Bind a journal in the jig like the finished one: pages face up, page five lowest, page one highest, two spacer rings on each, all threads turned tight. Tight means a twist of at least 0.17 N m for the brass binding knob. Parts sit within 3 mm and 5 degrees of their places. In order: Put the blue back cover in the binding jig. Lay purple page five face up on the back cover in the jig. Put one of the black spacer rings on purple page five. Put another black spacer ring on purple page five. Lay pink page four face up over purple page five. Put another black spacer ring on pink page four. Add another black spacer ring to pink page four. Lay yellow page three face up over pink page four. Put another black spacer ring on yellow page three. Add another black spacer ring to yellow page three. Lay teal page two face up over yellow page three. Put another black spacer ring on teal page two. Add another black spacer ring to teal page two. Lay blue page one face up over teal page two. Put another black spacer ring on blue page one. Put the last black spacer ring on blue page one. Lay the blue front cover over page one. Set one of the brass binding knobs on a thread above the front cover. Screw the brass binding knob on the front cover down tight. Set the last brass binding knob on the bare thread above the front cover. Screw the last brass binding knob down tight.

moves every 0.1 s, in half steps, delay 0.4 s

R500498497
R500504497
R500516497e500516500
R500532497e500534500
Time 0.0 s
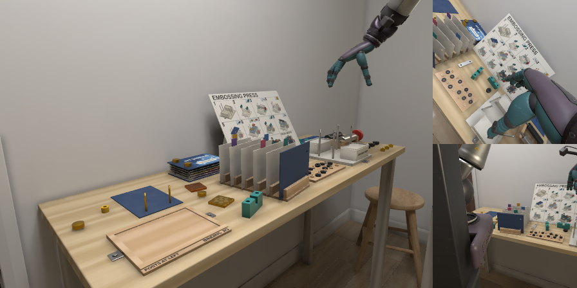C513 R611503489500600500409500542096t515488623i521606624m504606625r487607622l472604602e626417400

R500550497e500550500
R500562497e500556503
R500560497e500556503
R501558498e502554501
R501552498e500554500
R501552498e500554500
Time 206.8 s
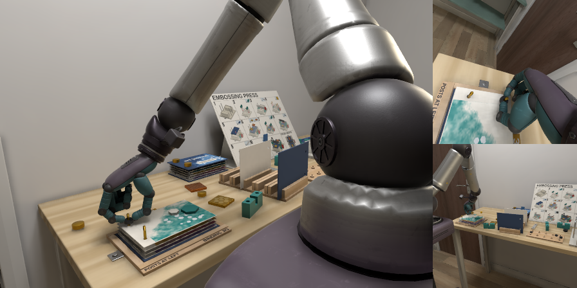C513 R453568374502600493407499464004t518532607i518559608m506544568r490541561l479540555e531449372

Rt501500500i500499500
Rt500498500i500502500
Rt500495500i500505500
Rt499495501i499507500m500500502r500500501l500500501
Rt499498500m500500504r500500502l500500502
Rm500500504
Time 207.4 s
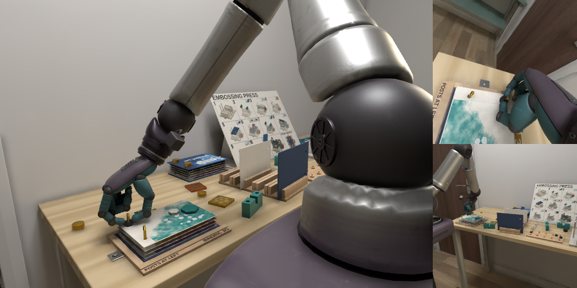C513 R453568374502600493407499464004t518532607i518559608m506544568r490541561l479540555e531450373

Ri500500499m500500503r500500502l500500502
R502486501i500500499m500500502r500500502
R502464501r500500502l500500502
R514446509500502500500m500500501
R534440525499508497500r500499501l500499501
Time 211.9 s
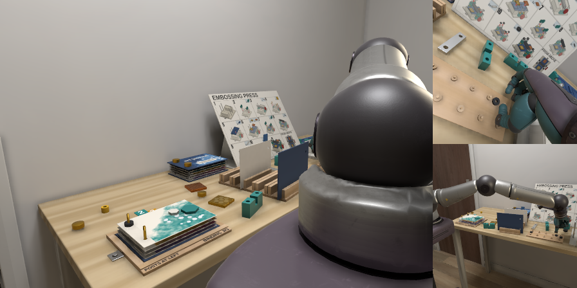C513 R592567488499600500436500577012t517528607i517567608m506543574r490540566l479539559e578494391

R499496496
hold
hold
R499498497
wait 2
R497510497
R497522497
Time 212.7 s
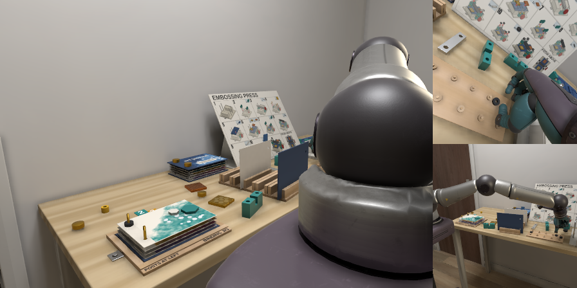C513 R592567488500600500436500577012t517528607i517567608m506543574r490540566l479539559e578493390

R497532497
R497532497
R499528497
R499524497
hold
R499506497
hold
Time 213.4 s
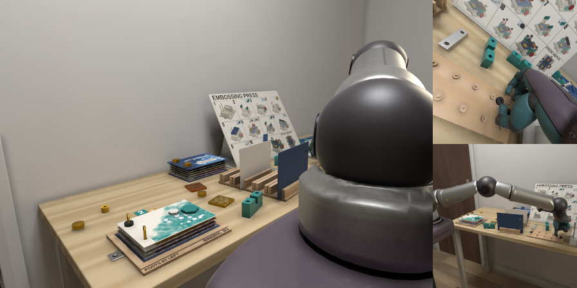C513 R591571488499600500436500577012t517528607i517567608m506543574r490540566l479539559e578495391

hold
R501498498
hold
hold
Rt501505499i501495500
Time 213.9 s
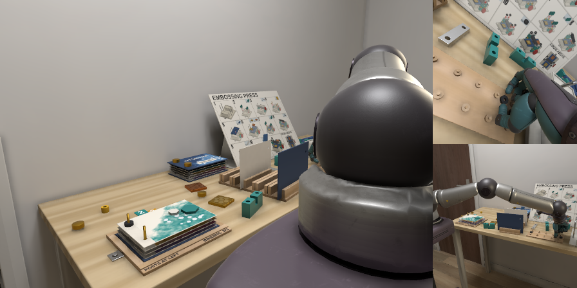C513 R591575488499600500436500577012t517528607i517567608m506543574r490540566l479539559e579497391

hold
Rt500504500i500495500
Ri500495500
Ri501495500
Rt500498499i500499499
Rt500500498i500499498m500500498r500501498l500500498
Rt500502499i500497499m500500497r500500497
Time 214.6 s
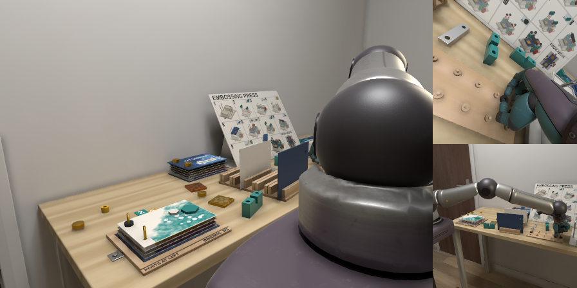C513 R591575488500600500436500577005t518532606i518561608m506543574r490540566l479539559e579497391

R499492497m500500497r500500497l500500497
R499484497m500500497r500500497
R495474494499500497500l500501498
R491462487499498497500m500500498r500501499
R477450472495492494500
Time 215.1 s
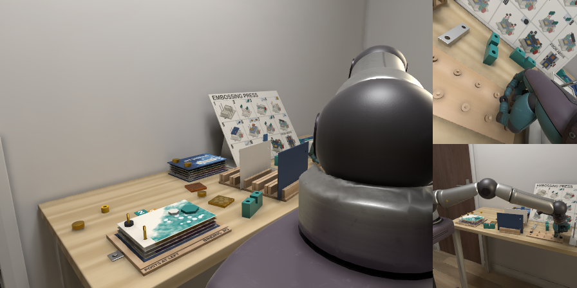C513 R591575488500600500436500577005t517532606i518560608m506544572r490540564l479539557e579497391

R460436454492488491500
R444424437491482489500
R435416425490480486500
R429416417488478486500
R426420414488476486500
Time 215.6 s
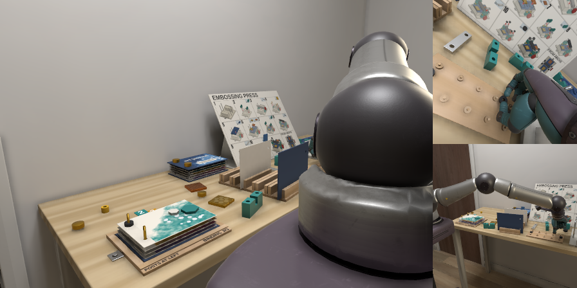C513 R589568485502600498434502575004t517532607i518559608m506544568r490541561l478540555e578491390

R420424412487476488500
R419430410487476488500
R416436407487476488500
R414444404488476490500
R411454403492476491500
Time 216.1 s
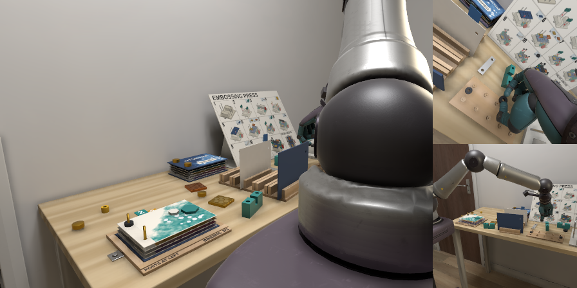C513 R576552469512599492425515564004t517532607i518559608m506544568r490541561l478540555e569466381

R409464403494476494500
R405474401495476494500
R405482400497476495500
R404492399497476497500
R404498399498476499500
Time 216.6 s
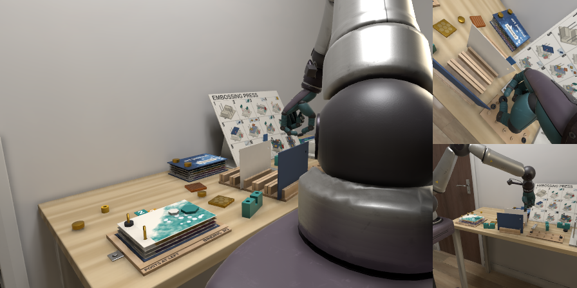C513 R558540450522597488416525549004t517532607i518559608m506544568r490541561l478540555e557448368

R404502399497476501500
R406504400499474504500
R406506400498472508500
R406510400497470510500
R405512401496470511500
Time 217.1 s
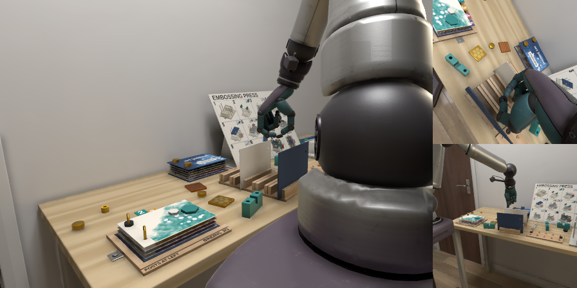C513 R538537429527596491410528533004t517532607i518559608m506544568r490541561l478540555e548437353

R404516403496470511500
R404518405496472513500
R405520408498472514500
R403522407498472514500
R404524410498474514500
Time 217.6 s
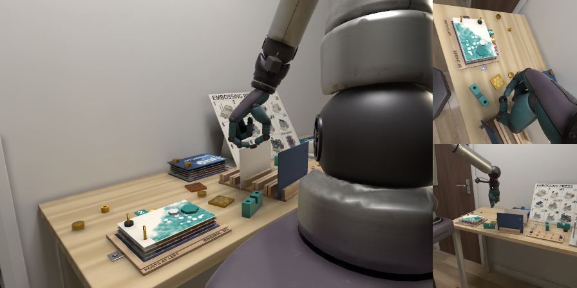C513 R515540407522597495403523511004t517532607i518559608m506544568r490541561l478540555e543432340

R403526409498474514500
R404526410500474515500
R403528409500472515500
R403528409500474515500
R404530412500474515500
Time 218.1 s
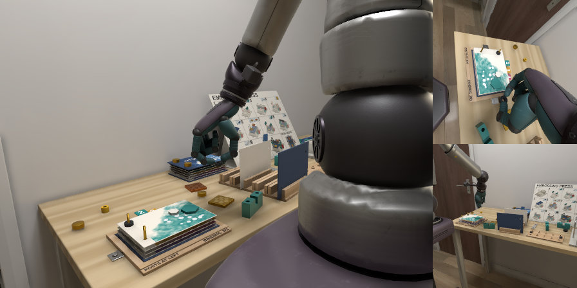C513 R496544390515599497401515493004t517532607i518559608m506544568r490541561l478540555e541431336

R407532415502476515500
R420532427502478513500
R439534446501484511500
R464526466500490506500i501497498r500500499
R484516483
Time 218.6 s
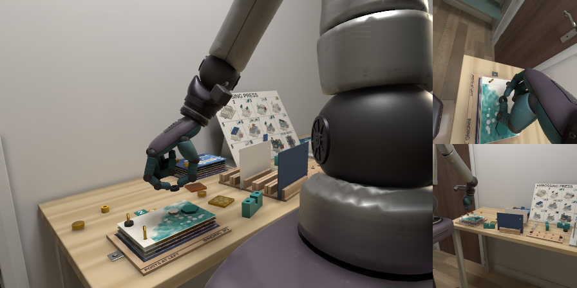C513 R475550371506600499404505473004t517532607i518559608m506544568r490541561l478540555e538431339

R496506492
hold
hold
hold
hold
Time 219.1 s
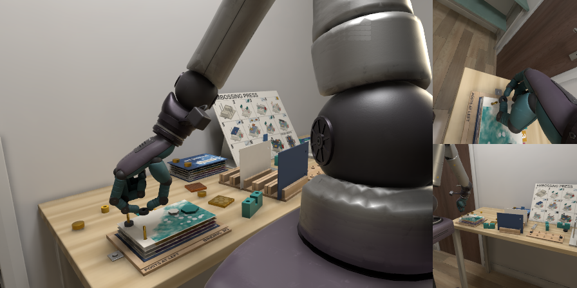C513 R465556362500600500407500464004t518532607i519559608m506544568r490541561l478540555e536434348

hold
R504500501
R503500503
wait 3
R500514500
R498528499
R498536499
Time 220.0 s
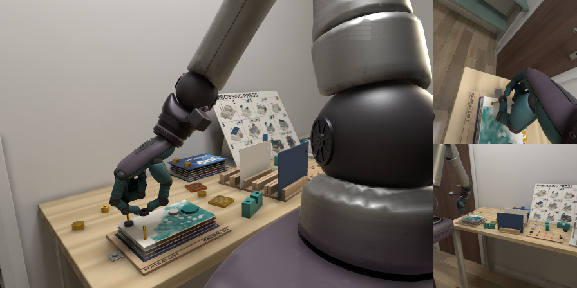C513 R465556362500600500407500465004t518532607i519559608m506544568r490541560l478540555e536435349

R500534500
R500530500
R501528498
R501530498
R503530499
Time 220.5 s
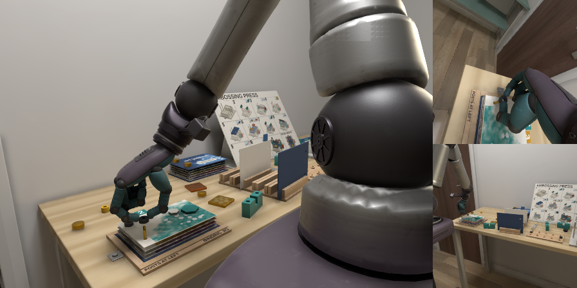C513 R464561362500600500406500465004t518532607i519559608m506544568r490541560l478540555e535437354

R503522499
R503512499
hold
hold
hold
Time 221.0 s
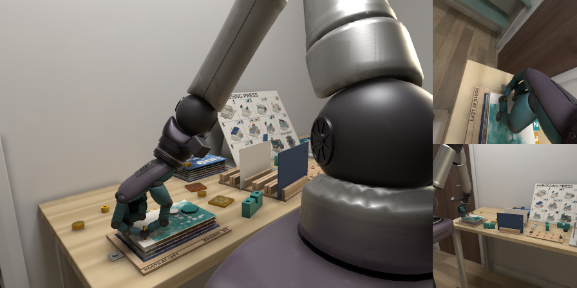C513 R464567362500600500406500465004t518532607i519559608m506544568r490541560l478540555e535441362

Ri500498499
Rt500501500i500499500
Rt500499500i500501500
Rt500496500i500503500
Rt500494500i500506500
Rt500497500i499506500m500500503r500500502l500500502
Rm500500504r500500503l500499503
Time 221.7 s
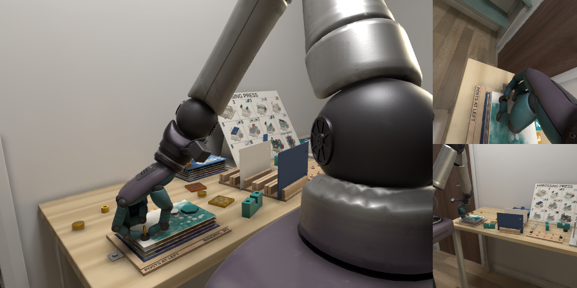C513 R464568362500600500406500465004t518532607i518559608m506544568r490541560l478540555e535443364

Rm500500504
R502496501m500500503r500500502l501499503
R502482501r500500502
R500464500
R501446498r500499502
